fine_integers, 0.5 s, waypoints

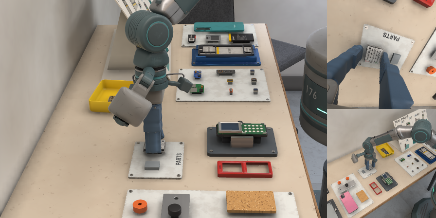R 724 151 28, 6 13 -99, 46 87 14, 46. Camera 1088 1061 652, -35 -81 -48, -91 41 -3
72382,15109,2786,7497,30149,2159,4563

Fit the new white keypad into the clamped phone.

72277,14874,4010,7490,30132,2166,3062
